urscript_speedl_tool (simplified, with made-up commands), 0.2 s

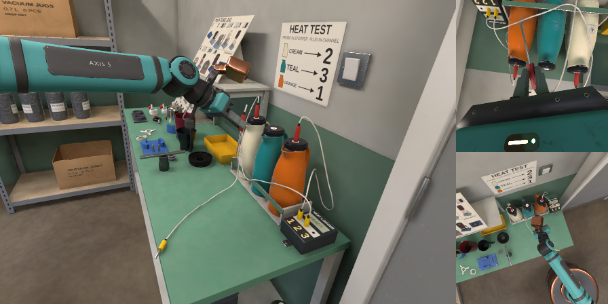R 49 243 705, 76 61 23, -49 30 82, 14. Camera 552, 2 43 90, 100 -5 0

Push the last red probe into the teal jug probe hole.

speedl(in_tool([-0.147, 0.001, -0.028, 0.26, -0.28, 0.57]), a=5)
rq_move(255)
